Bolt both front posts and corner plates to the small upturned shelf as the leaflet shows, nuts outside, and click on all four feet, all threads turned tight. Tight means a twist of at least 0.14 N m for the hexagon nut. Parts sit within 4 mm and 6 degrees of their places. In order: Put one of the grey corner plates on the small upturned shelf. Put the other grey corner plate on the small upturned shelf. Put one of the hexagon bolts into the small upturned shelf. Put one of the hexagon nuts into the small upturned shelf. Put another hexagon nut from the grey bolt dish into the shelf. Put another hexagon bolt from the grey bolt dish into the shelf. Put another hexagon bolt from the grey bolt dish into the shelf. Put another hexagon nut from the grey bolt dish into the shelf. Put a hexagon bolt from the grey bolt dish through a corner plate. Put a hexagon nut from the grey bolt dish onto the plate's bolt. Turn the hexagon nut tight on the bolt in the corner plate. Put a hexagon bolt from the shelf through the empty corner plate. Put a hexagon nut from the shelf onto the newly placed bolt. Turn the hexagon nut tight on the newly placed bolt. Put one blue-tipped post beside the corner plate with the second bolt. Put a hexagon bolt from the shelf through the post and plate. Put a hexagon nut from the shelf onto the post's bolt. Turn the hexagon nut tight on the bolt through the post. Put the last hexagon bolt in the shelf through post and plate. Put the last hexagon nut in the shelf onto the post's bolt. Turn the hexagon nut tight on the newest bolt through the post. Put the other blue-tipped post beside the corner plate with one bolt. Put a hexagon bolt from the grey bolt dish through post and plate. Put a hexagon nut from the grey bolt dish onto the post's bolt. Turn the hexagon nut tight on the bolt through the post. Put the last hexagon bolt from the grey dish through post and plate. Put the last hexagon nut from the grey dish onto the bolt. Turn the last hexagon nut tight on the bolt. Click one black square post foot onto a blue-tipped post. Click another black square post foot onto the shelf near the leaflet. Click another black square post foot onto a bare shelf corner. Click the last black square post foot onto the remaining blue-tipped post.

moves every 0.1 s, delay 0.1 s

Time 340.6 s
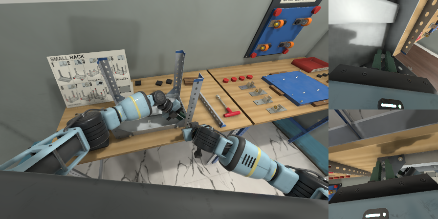C549 R531636336491573568402507480012e603604260 L530642352572569491569429513012e441585302 E505549

hold
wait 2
L500499499
L500499497e497497502
L501499496e496497502
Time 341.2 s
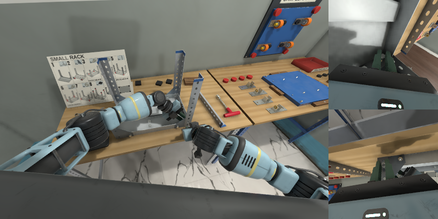C549 R531636336491573568402507480012e603604260 L530642352572569491569429513012e440585302 E505549

L501499495
L502500493
L502499492
L502499491
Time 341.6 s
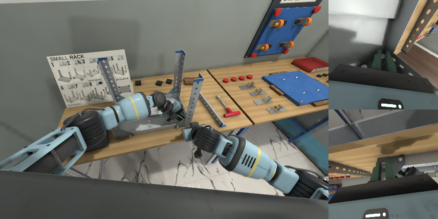C549 R531636336491573568402507480012e603604260 L530642350572569492569429514012e438584302 E505549

hold
hold
hold
R502507502501500496500
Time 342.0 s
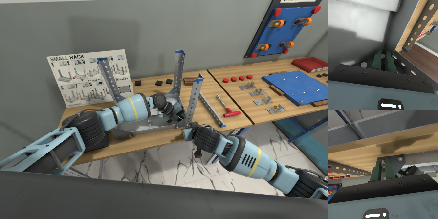C549 R531636336491573568402507480012e603604260 L531642348572569491569429513012e437584302 E505549

R503513505502500492500
R502511507502500494500
R500505507501500497500
R500503506
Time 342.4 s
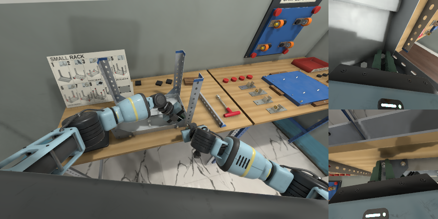C549 R532640338497572569403515480012e601605261 L531642348572569491569429513012e437585302 E505549

R500502504
R499501504
R499501504e500497504
R499501504
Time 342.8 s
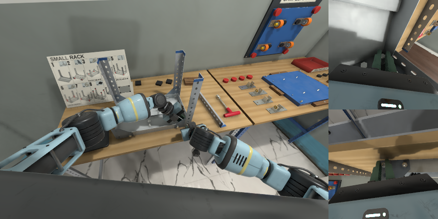C549 R532640340498572569403516480012e600605262 L531642348572569491570429513012e437584302 E505549

R500501504500500501500 L500499499
R500501503499500505500
R500501502497500511500
R500501501497501514500
